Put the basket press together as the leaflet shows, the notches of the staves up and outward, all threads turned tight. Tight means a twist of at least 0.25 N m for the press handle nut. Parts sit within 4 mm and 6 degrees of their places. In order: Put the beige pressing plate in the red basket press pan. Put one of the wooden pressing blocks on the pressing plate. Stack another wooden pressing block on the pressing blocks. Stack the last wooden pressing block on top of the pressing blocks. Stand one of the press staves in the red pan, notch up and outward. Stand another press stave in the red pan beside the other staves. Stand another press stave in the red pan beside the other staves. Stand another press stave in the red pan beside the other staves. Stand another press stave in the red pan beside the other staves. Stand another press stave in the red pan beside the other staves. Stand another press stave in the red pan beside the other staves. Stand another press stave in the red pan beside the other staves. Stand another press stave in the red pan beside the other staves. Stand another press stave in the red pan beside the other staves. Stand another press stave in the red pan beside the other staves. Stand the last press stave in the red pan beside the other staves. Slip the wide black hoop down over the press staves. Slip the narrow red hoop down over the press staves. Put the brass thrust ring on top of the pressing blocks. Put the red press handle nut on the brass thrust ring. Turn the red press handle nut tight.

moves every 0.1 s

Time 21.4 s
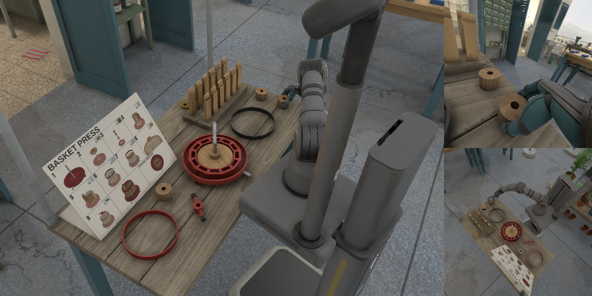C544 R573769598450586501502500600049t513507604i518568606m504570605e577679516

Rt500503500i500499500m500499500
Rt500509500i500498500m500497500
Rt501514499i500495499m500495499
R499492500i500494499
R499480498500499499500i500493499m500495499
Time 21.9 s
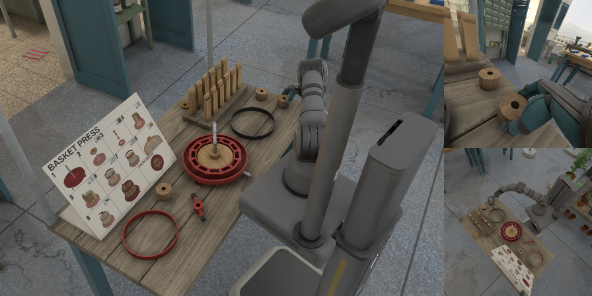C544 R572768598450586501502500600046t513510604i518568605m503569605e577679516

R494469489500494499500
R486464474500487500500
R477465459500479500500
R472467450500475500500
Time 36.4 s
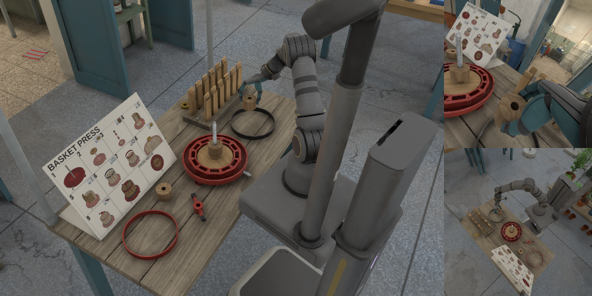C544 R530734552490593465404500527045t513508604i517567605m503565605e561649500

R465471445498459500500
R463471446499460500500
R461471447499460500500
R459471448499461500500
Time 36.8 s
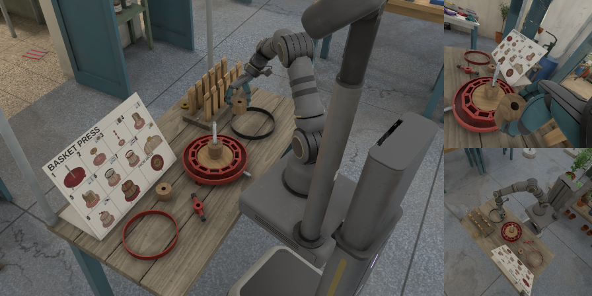C544 R519725535506593464401500484045t513508604i517567605m503565605e556644494

R458471449499461499500
R458471449499461499500
R458472449499461500500
R460474451499462500500
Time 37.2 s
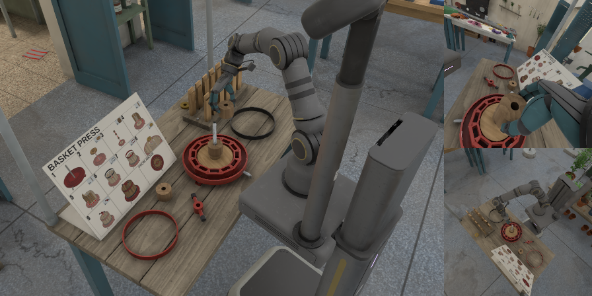C544 R506716519521593469417500444045t513508604i517567605m503565605e551642489

R467484459500469500500
R476494470500477500500
R486500483500487500500
hold
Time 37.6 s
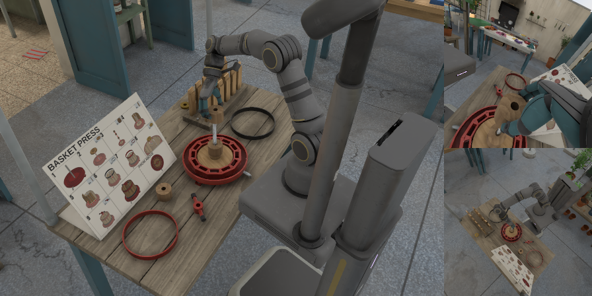C544 R499713510528593476434501425045t513508604i517567605m503565605e546642486

hold
R500500500
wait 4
R501500501
hold
hold
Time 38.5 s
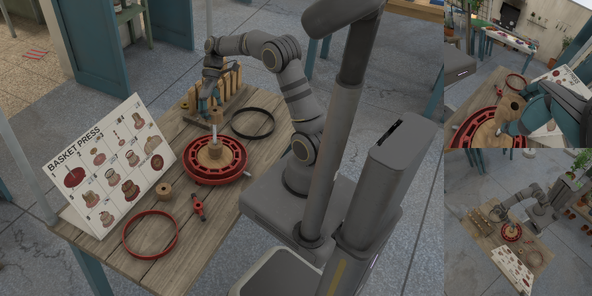C544 R498714510528593476434500424045t513508604i517567605m503565605e545643486

R500505501502500502500
R499510501504500503500
R499515501504500504500
R499518500
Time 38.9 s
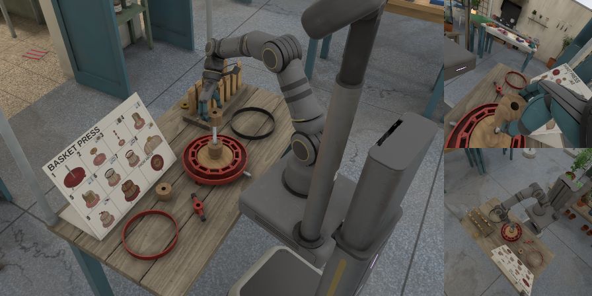C544 R498717510526594479434501424045t513508604i517567605m503565605e546642486

R500523500
R501530501501500500500
R501540501
R501547501
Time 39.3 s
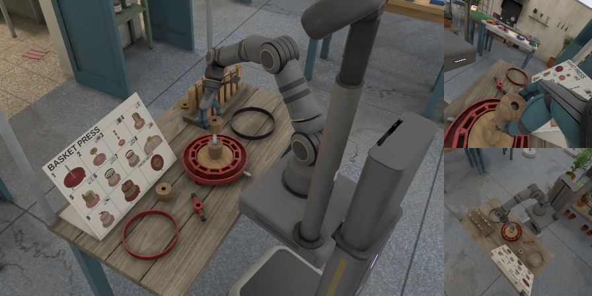C544 R498725510525595480434501425045t513509604i517567605m503565605e544644488

R501548501e487518513
R501543501
R501533501
R501523501
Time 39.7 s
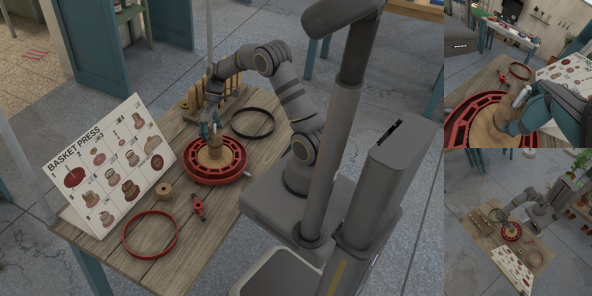C544 R498740510525595480435501424045t513509604i517567605m503565605e541650492

R501513501
hold
hold
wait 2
R501500501t500506500i500496500m500498500
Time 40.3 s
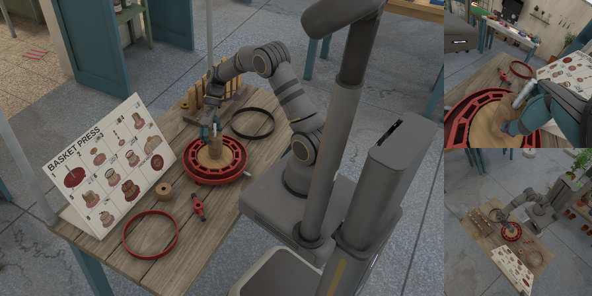C544 R498743510525595480434501424045t513508604i518567605m503565605e540651493

Rt501500500i500499500m500499500
Rt500499500i500501500m500501500
Rt500498500i500501500m500502500
Rt500498500i500502500m500502500
Rt500497500i500502500m500503500
Rt500492500i500509500m500511500
Rt500494500
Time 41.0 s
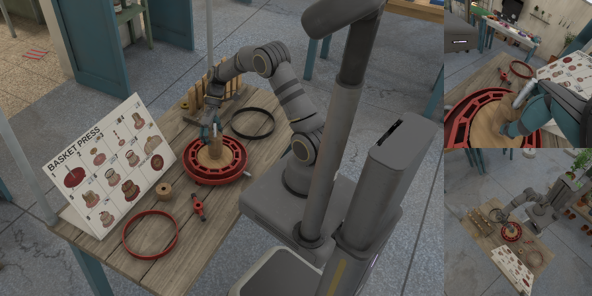C544 R498743510525595480434501425055t513504605i518572606m503571606e540651493

Rm501507500
Rt500499500
R498493502t500499500i500501500m501502500
R495482504
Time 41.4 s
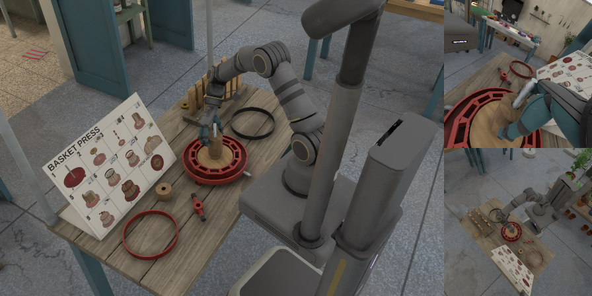C544 R498742510525595480434501425066t513500605i518578606m504578606e540651493

R489469505t500499500i500502500m500502500
R482460502501500501500t500499500
R474467493502500503500t500499500m500502500
R466488478504500505500t500499500
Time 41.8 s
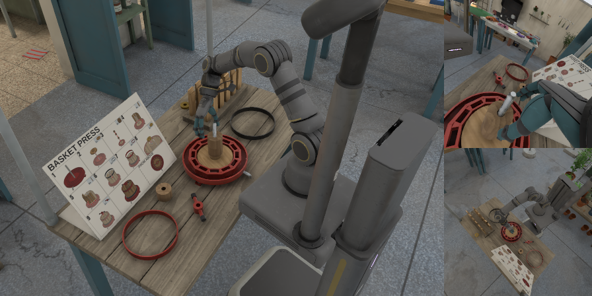C544 R493732511524595481434502425069t513499604i518580606m504580606e541649490

R461509465505500507500t500499500i500501500
R459523457506500508500
R459527454506500508500t500499500
R459528454506500508500
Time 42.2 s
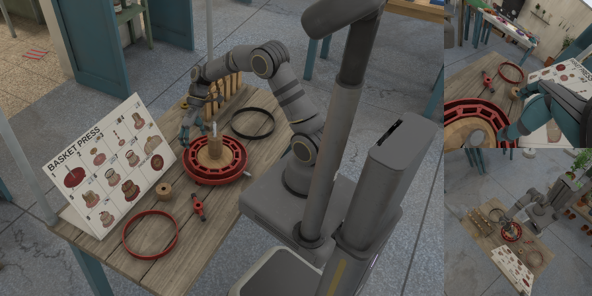C544 R480736499517598487434501425071t513497604i518581606m504581606e538648486

R459528454507500508500i500501500m500501500
R459529454507500508500e481506487
R460528454507500509500t500499500e480508487
R460528455506500509500
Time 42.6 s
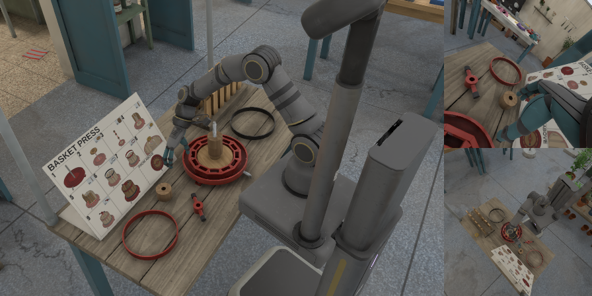C544 R467746484509599494434501424073t512497604i518582605m504582606e532649483

R464526459506500508500
R470521467505500506500
R479514476503500504500
R489508487
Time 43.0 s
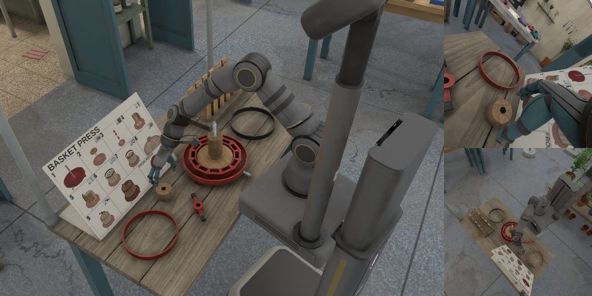C544 R456753473502600500435501424074t512496604i518582605m504582606e526653480

hold
R499500499500500501500
hold
hold
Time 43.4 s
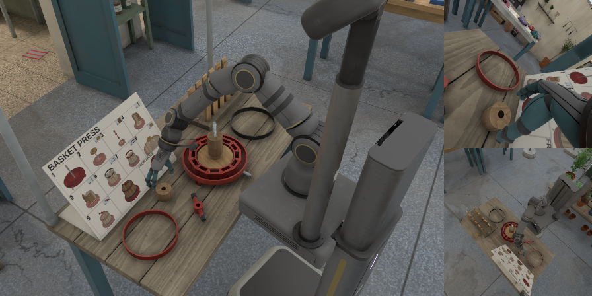C544 R455754471500600500435500424074t512496604i518582605m504582606e525654480

R500510501t500501500
R500521500t500505501i500497501m500499500
R500530500t500502500i500498500
R500532500t500503500
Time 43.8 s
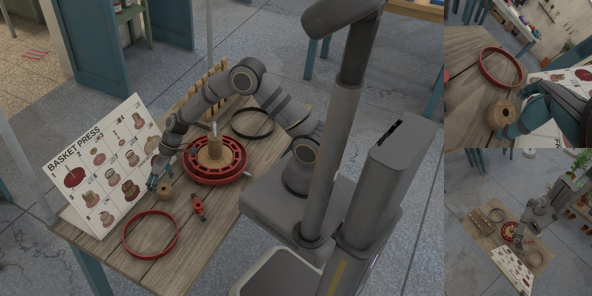C544 R455760471500600500435500424069t513499605i518580606m504581606e524657481

R500530500t500506501i500497500m500498500
R500527500t500499500i500501500m500501500
R500518500t500503500i500499500m500499499
Rt500498499
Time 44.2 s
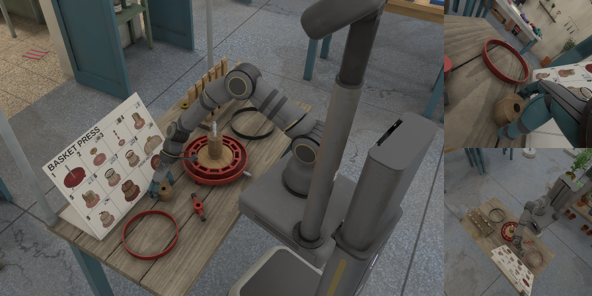C544 R455769471500600500435500424066t513501605i518579606m504580605e521663484

Rt500501500m500499500
R501500501t500498499m500499500
Ri500501500
hold
Rt500505500i500497499m500495500
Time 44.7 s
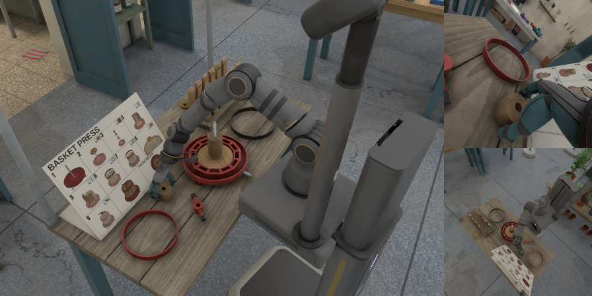C544 R455769471500600500435500424067t513500604i518579606m504579605e521664484

Rt500507500
Rt500507500i500496499m500495500
Rt500506500i500494500m500495500
Rt500506500i500493500m500495500
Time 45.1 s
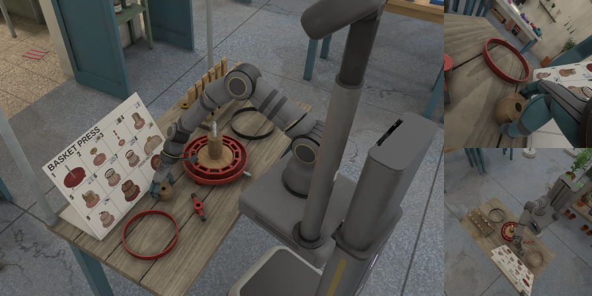C544 R455769471500600500435500424054t513507604i518574605m504573605e521664484

Rt500505500i500493500m500495500
Rt500505500i500498500m500495500
Rt500500501m500495500
Rt500501500m499500500
Rt500506500i500496500m500499500
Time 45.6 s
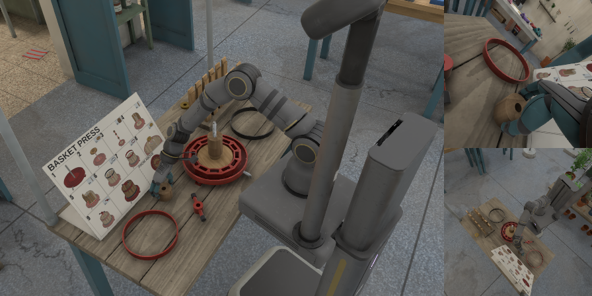C544 R455769471500600500435500424048t513508605i518570605m504568605e521664484

Rt501511499i500493500
Rt501512499i500492500m500497500
R500492500m500497499
R500477500t500512498i500492499m500496499
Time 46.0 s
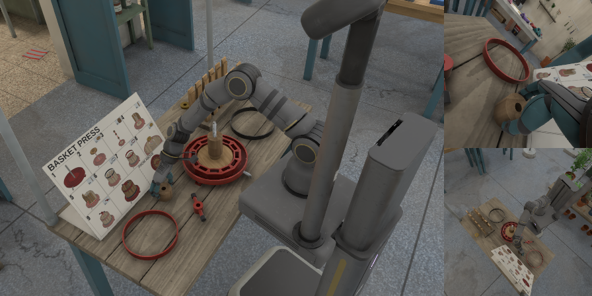C544 R455769471500600500435500424046t513510605i518569605m503569605e521664484

R500459500
R501442500t501512499
R501431500e521459478
R501425500e524459475
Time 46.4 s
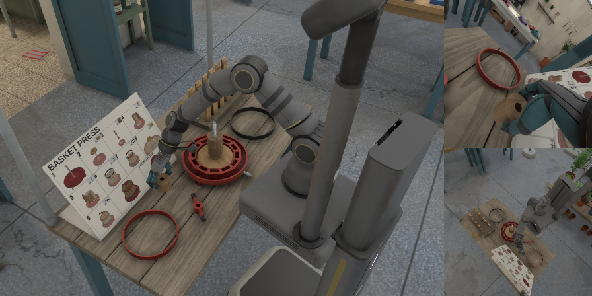C544 R455754471500600500435500424046t512510604i518569605m504568605e526654480

R501424501500500500500
R503424503
R508426508
R516429514
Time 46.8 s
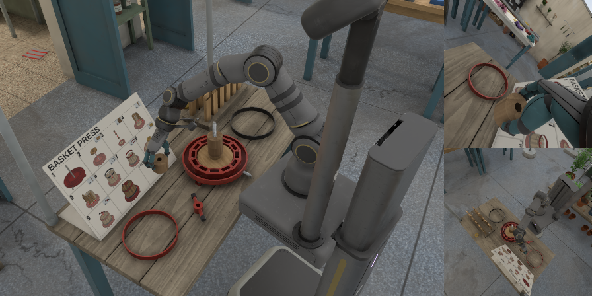C544 R455730471500600500435500424046t513510605i518569605m504568605e534642473

R527438524
R538451534
R547467542
R554481546
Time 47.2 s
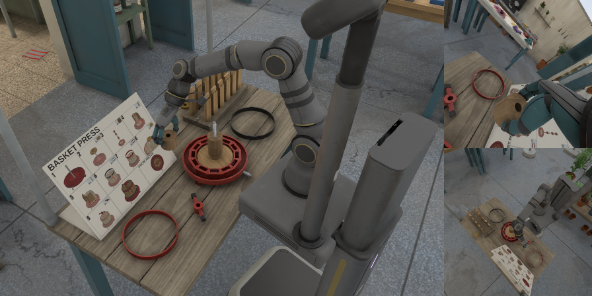C544 R465712480500600500434500425046t513510605i518569605m504568605e545635470

R556491549
R558497550
R558500550
R558501550
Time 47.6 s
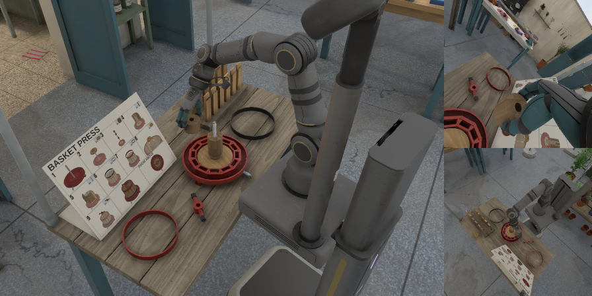C544 R483710496500600500434500425046t513510605i518569605m504568605e553633471

R552504545
R541509536
R527511524
hold
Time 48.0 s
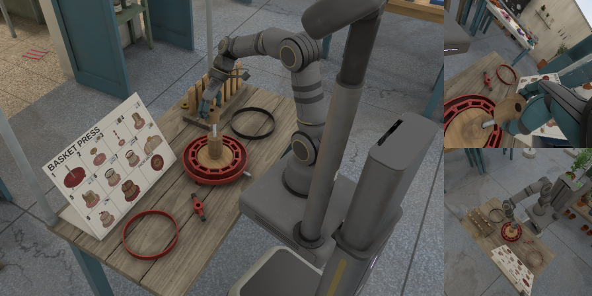C544 R497711507500600500435500424046t513510605i518569605m504568605e555633473

R505504505
hold
hold
R500506501
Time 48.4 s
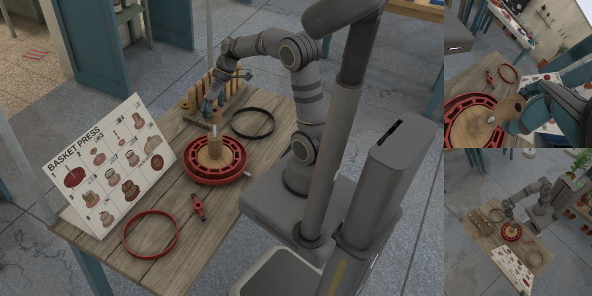C544 R499713509500600500435500424046t513510605i518569605m504568605e555633474

R500512502499500499500
R500517502
R500519501
R500522501
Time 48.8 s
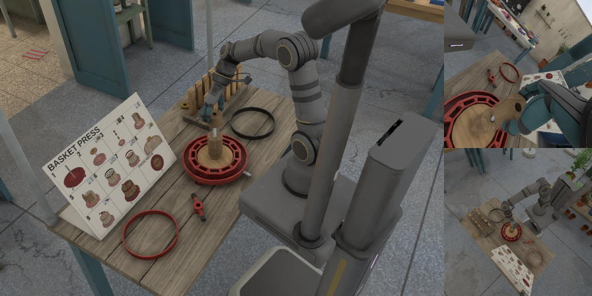C544 R499718509501600499435500424046t513511605i518569605m504568605e554634476

R500526500
R500531501
R500533500
R500529500
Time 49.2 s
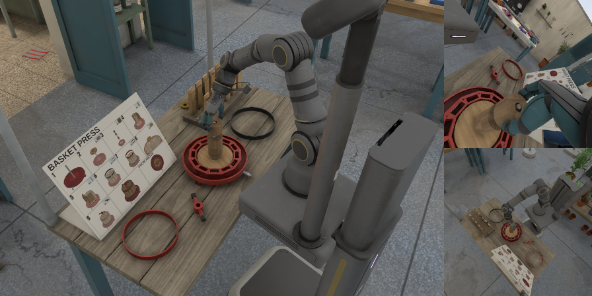C544 R499728509501600499435500424046t513511605i518569605m504568605e551637480

R500522500
R500513501
hold
hold
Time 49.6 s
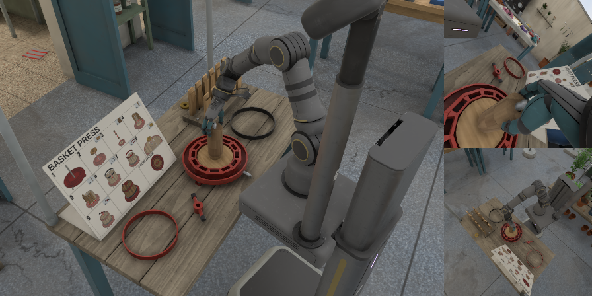C544 R499733510501600499435500424046t513511605i518569605m504568605e550638482

hold
Rt501509499i499494500m500497500
Rt500503500i500498500m500499500
Rt500499500i500501500m500501500
Rt500499500i500501500m500501500
Rt500498500i500502500m500502500
Rt500498500i500502500m500503500
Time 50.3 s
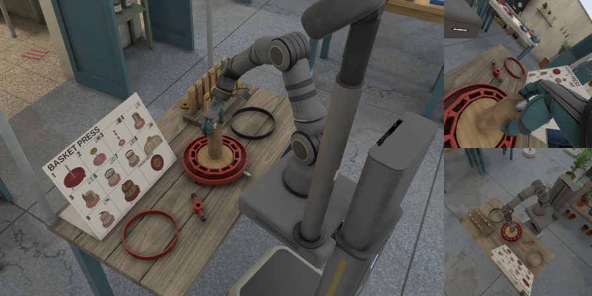C544 R499733510501600499435500424050t513508605i518571605m504570605e550638482

Rt500494500i500505500m500506500
Rt500492500i500507500m500507500
Ri500505500
hold
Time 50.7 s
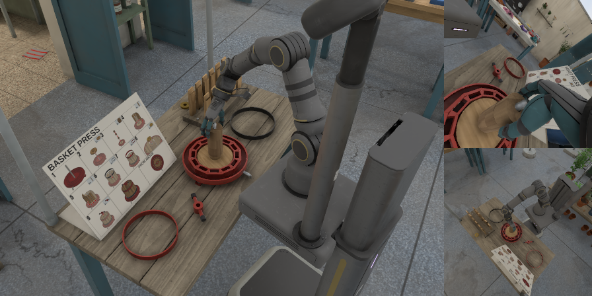C544 R499733510501600499435500424064t512501605i518578605m503577605e550638482

R500498500t500498500i500501500m500502500
R500487500
R500474501t500499500i500502500m500502500
R500457504500502500500
